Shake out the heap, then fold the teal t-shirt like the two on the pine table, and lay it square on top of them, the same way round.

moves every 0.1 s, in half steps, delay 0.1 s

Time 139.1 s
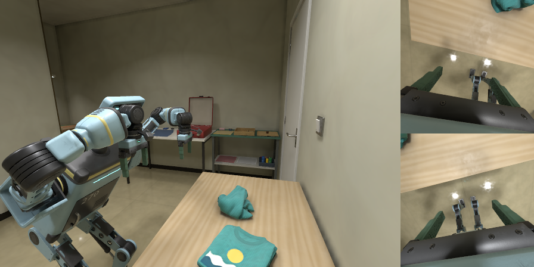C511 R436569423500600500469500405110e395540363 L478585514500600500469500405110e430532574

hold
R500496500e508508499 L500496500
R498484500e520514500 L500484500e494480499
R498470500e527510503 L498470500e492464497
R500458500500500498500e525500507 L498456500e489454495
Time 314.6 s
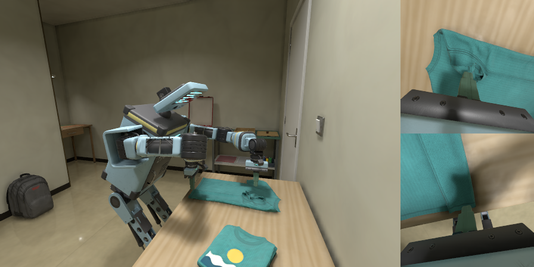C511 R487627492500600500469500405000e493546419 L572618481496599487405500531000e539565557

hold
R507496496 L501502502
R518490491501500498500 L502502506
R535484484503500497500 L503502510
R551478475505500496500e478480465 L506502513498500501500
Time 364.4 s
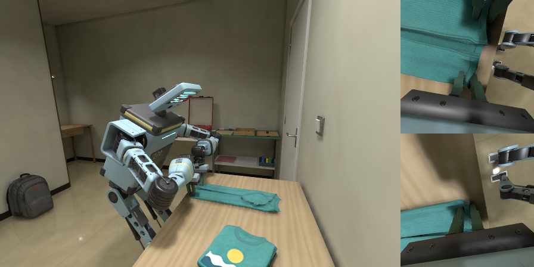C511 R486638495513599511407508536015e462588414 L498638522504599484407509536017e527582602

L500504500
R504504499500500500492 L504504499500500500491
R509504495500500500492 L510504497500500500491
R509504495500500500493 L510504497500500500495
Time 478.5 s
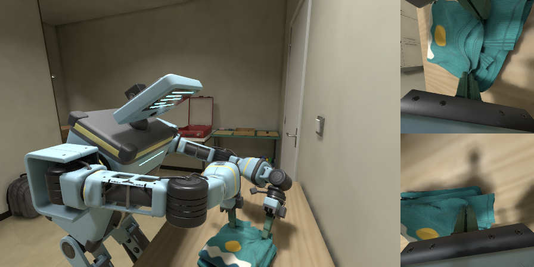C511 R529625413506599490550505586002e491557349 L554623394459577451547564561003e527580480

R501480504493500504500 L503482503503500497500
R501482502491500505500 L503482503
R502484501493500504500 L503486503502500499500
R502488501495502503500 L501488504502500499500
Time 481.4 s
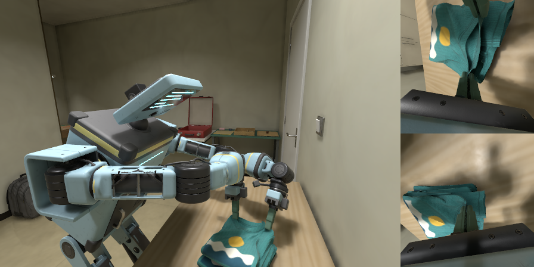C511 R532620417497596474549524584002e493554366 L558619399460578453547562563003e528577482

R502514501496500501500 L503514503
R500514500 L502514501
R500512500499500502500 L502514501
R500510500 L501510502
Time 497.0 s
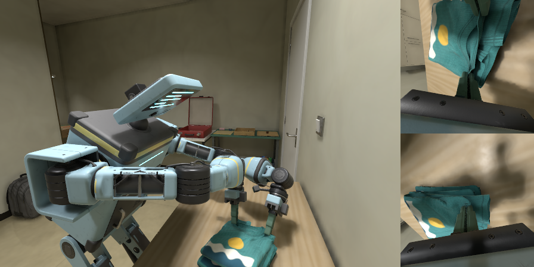C511 R531624416494595468548531582002e493556369 L558623397458575449545566560003e527580481

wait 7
R503500503500500500516 L501500502500502500514
R503498505502502499500 L503500503502502499500
R504496507 L503498505504500499500e504488501
R503496505502500499500 L503498503503500497500
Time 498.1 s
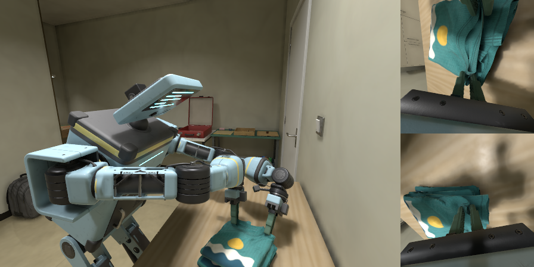C511 R531624416494595469548530582018e493557369 L558623397457575450546566560017e527580480

L503498503
hold
R502500499
hold
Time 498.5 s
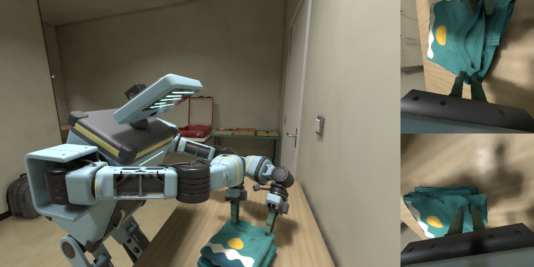C511 R532624417494595470548529583018e493556370 L558622398458576451546565561017e527578481

hold
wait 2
R501500502 L500500500502500499500
R501500504502500499500 L502500501
R504500507504500499500 L503500505503500497500
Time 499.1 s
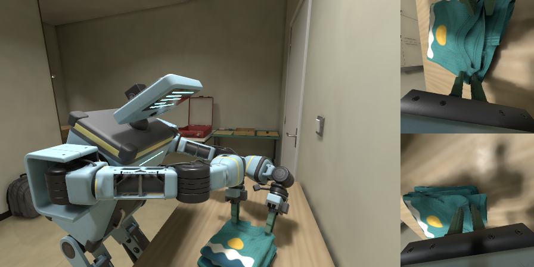C511 R532624417494595470548529583018e493556370 L558622398458577451547564561017e528578481

R506500509505500497500 L506500509505500497500
R509500512505500497500 L507500511505500497500
R509502512505500497500 L507500511505500497500
R510502514507500496500 L510500514507500496500
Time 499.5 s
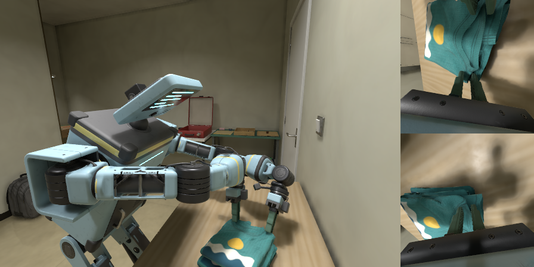C511 R533623419496596473549526584018e493556370 L560622399460579453548561563017e528577481

R512500515507500496500 L512498515507500496500
R515498517505500497500 L512498515507500494500
R513496519505500497500 L510498516505500495500
R510494514507500496500 L507496512503500497500
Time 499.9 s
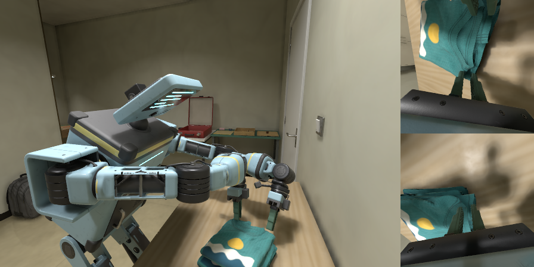C511 R536624422498597477549520585018e493557372 L562622403463583457550556566017e528576482

R503494505505500497500 L506494509
R501490502503500497500 L503490505502500499500
R501486502503500497500 L503486505
R501482502505500497500 L503482505502500499500
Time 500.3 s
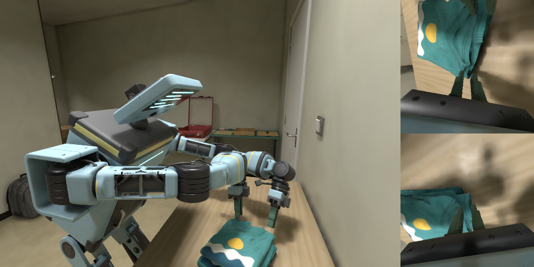C511 R537622424501598481550516585018e493556371 L563621405464584459551554567017e529574483

R501480502 L503482503
R501476502504500499500 L502478501
R501474502503498497500 L501478502
R501474502503500497500 L501476502
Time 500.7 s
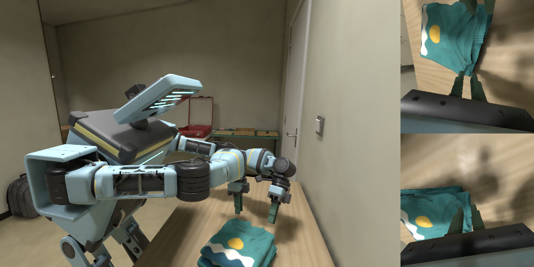C511 R537618425503599484550512586018e493554369 L564616405464584460551554567017e529572483

R499474502504500499500 L501476502501500498500
R500478500504500499500 L500480500
R500486500 L500488500
L500494500
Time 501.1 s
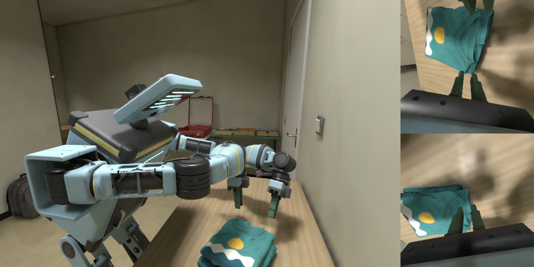C511 R537612425504599487550509586018e493551367 L564612406465585460551553568017e530570484

hold
hold
R500500500
R500500500500500500540 L500500500500500500540
R498498499500498500540 L501500502500498500540
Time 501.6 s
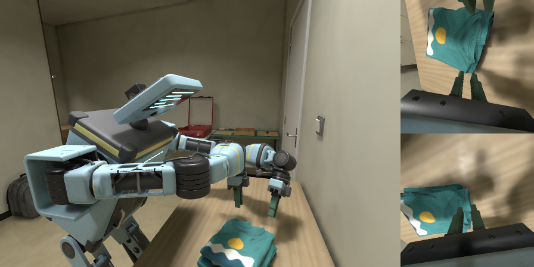C511 R537611425504599487550509586018e493551367 L564611406465585460551553568017e530570484

R495494495500498500535 L500496506502496499536
R489488490502496501500 L501492510504494499500
R484484488502492501500 L500486516506490498500e503488526
R476476481502490501500 L498482523508484498500e504486536
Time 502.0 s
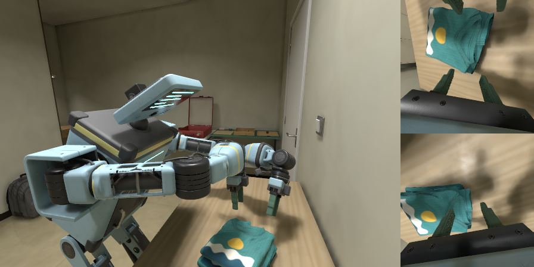C511 R536610424504599488548508587060e493550365 L564610407467586461550551570060e530570486

R469472477505488503500 L498478530508480498500e502486545
R463466471505484505500 L497474536510476497500
R460466465505482505500 L495474543512474497500
R456464460507480504500 L492472546514472496500
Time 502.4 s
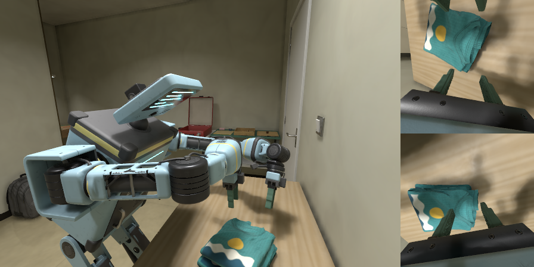C511 R529604419504600492539506592060e492547355 L564605413474589462540546580060e531566495

R451466455507480504500 L490474548515472496500
R448472452507480504500 L488476547515470496500
R448480452506480507500 L486482547514470496500
R449488447505478505500 L484484548512472499500
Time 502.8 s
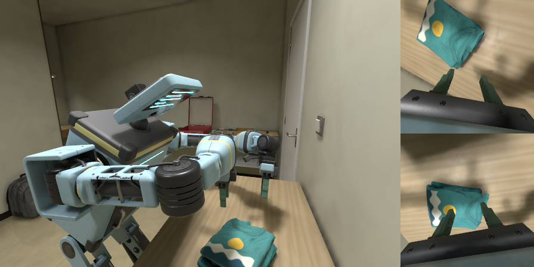C511 R519597410502600498525502597060e487545340 L562600424486593467522536591060e529563507

R448492446505474503500e465498433 L482488548511474501500
R447494440502472501500 L479490547511474503500e489482542
R446494438502472499500 L476490548511474503500e485484545
R446496436502472499500 L472488549509474504500
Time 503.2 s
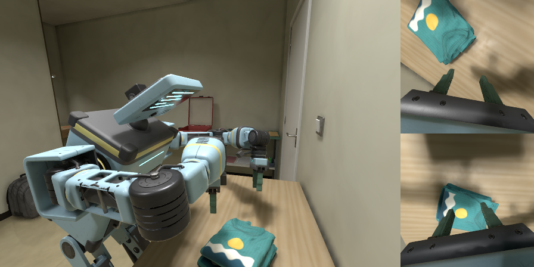C511 R508595398501600501506499600060e479544325 L558597434492596473502527596060e527560517

R445496432502472499500 L470492550510474506500
R444496430502474499500 L468492550509474504500
R443498426502472499500 L466492551509474504500
R440498423502472499500 L462492552509476504500
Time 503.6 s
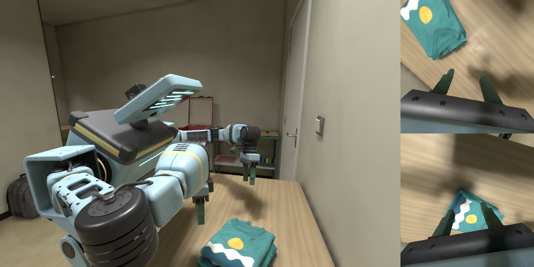C511 R496594383502600503485497599060e467546309 L551595445495597478482521596060e523558526

R439498421500472500500e406504434 L460494550509476504500
R442498422499474498500 L459494548509476504500
R442498424502474499500 L461496548509476504500
R448498429502476499500 L464498543509478504500
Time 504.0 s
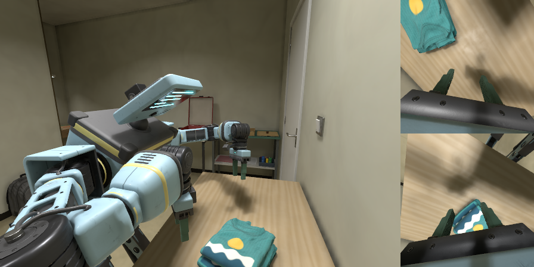C511 R483593366503600505465497594060e446548295 L543593456496599484464514592060e518556536

R456500437502480499500 L466498536507482504500
R464500452500484500500 L472498528505486503500
R471500462500488500500 L479500522504488501500
R483500474500492500500 L486500516502492501500
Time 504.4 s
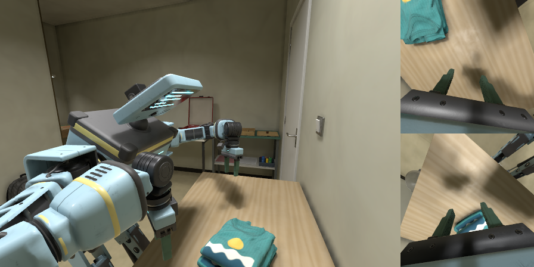C511 R473593352503600506451496587060e425550288 L535593464497599488451509587060e513556542

R489500482500496500500 L492500510502496501500
L497502505
hold
L500500500
